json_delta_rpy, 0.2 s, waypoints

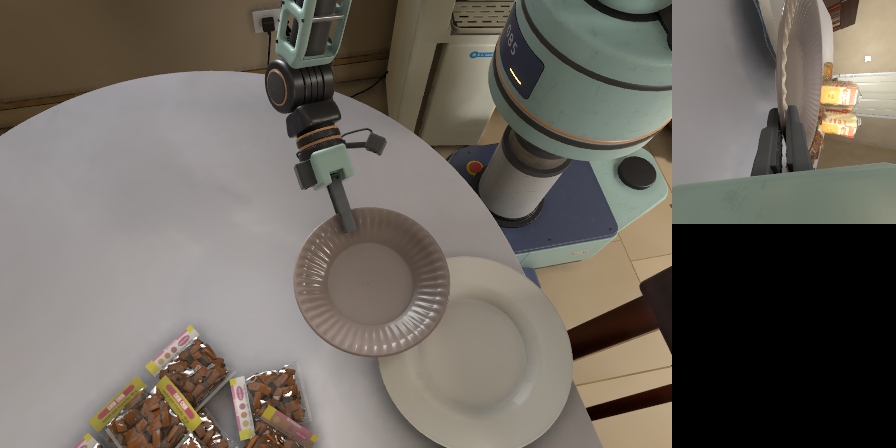R 513 299 72, -17 90 -41, -8 40 91, 4. Camera 612 598 785, -10 -41 -90, -98 19 2

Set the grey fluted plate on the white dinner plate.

{"arm": {"position": {"x": -50.9, "y": 51.3, "z": 1.6}, "rotation": {"roll": -0.3, "pitch": -0.4, "yaw": 9.6}, "grip": 0.01}}
